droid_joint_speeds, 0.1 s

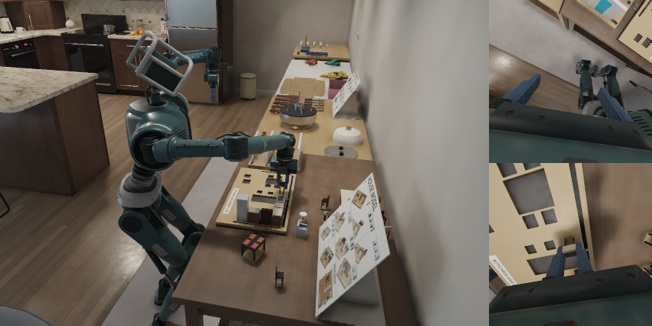R joints 100 22 -111 74 -75 77 -26, 548 -121 68, -1 0 -100, 96 -26 -1, 21. L joints 19 119 18 123 -45 103 -142, 255 330 322, 0 0 -100, 0 -100 0, 110. Torso joints 371. Base. Camera 298 -1438 855, 6 89 -46, 100 -6 1

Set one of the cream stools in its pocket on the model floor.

[-0.04, 0.00, -0.02, 0.04, -0.04, -0.06, 0.04, 0.86, 0.01, 0.00, 0.00, 0.00, 0.00, 0.00, 0.00, 0.00, 0.000, 0.000, 0.000, 0.00]
